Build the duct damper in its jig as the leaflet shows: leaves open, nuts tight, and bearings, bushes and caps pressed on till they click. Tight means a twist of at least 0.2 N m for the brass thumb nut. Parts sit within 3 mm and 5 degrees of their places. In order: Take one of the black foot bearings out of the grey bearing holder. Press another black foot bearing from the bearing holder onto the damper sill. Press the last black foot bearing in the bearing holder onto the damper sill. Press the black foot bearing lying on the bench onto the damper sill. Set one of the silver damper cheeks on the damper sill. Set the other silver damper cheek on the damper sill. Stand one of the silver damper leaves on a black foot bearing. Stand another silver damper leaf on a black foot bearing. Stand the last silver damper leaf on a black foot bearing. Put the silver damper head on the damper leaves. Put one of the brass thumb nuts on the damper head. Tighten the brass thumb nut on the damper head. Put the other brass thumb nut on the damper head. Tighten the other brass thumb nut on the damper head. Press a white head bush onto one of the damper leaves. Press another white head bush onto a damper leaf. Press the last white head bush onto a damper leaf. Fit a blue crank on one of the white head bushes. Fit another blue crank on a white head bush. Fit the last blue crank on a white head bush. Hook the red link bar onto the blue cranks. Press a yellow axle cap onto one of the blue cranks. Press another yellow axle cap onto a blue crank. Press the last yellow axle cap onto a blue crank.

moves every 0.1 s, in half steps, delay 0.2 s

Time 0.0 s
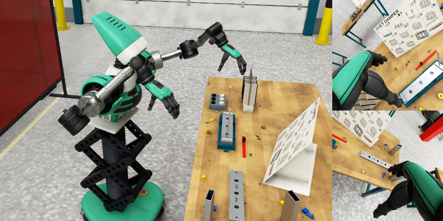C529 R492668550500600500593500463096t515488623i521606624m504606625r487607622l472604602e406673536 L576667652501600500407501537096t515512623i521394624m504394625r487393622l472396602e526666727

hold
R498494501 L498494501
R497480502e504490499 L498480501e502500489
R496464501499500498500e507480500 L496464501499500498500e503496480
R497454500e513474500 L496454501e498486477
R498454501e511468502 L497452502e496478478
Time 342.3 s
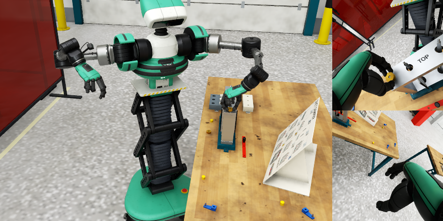C529 R417665583500600500585500447068t515505624i524588625m506588625r491540566l479539559e364657661 L571698610498600501593502463017t515470624i524437626m506439625r490458556l478459551e602648678

L500500500500562497500
L500500500500530497500t500486496r500499499l500500499
hold
hold
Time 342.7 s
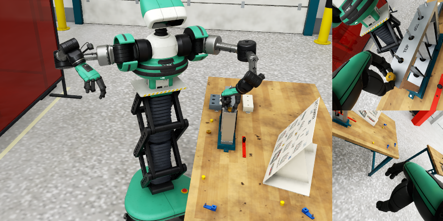C529 R417665583500600500585500447068t515505624i524588625m506588625r491540566l479539559e364657661 L571698610498600502566502425017t515470624i524437626m506439625r490458556l478458551e596648669

hold
Lt500492498i499506498m500503499
Lt500499500i500501500m500501500
Lt500501500i500499500m500499500
Lt500501500i500499500m500498500
Lt500502500i500498500m500498500
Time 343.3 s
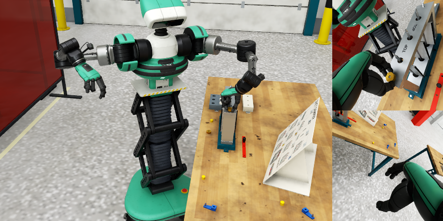C529 R417665583500600500585500447068t515505624i524588625m506588625r491540566l479539559e364657661 L571698610499600502566502425022t515472624i524434626m506437625r490457555l478459551e595647668

Lt500502500i500498500m500497500
Lt500504500i500496500m500496500
Lt500502500r500500501l500500501
Lm500497500r500500503l500500503
Lr500503505l501503504
Lr500502506l501501504
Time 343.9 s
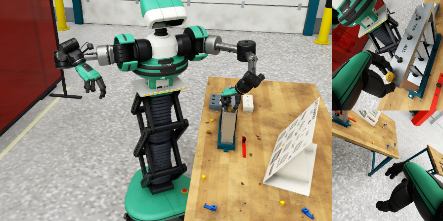C529 R417665583500600500585500447068t515505624i524588625m506588625r491540566l479539559e364657661 L571698610499600502566502425028t514475624i524431626m506433625r490458557l478459552e595647668

Lm501499500r500501503
L500500500500492500500i499501499r500500502l500500502
L501500502499466498500r500501503l500500502
L501498502499436498500e532500543
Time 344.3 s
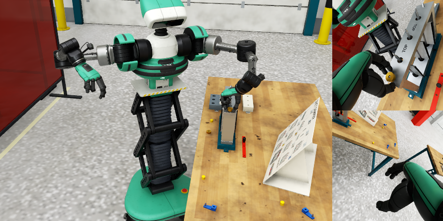C529 R417665583500600500585500447068t515505624i524588625m506588625r491540566l479539559e364657661 L571698610499600502568502426029t514475624i524431626m506431625r490460562l478460556e596648669

L501498502500406500500r500500502l501500502
L501498502500388500500r500499502e551496592
L502498503500380500500
L501498502498380501500l500501501
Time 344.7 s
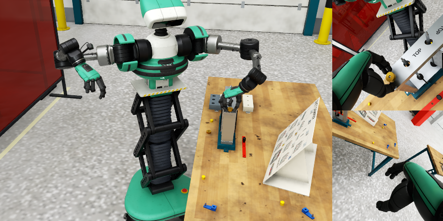C529 R417665583500600500585500447068t515505624i524588625m506588625r491540566l479539559e364657661 L572698610500600501600500491029t514475624i523432625m507431625r490460566l479460558e604648682

L500500503498380501500e532494606
L500498503498384501500
L498496501498396501500
L500496500497406500500
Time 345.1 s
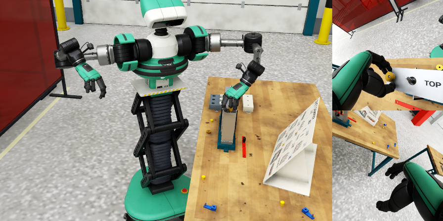C529 R417665584500600500585500447068t515505624i524588625m506588625r491540566l479539559e364657661 L572698610499600500572501569029t514475624i523432625m507431625r490460566l478461559e611646704

L500498500499412498500
L498500501499414498500
L498500501499414498500e498488497
L500498500499408498500
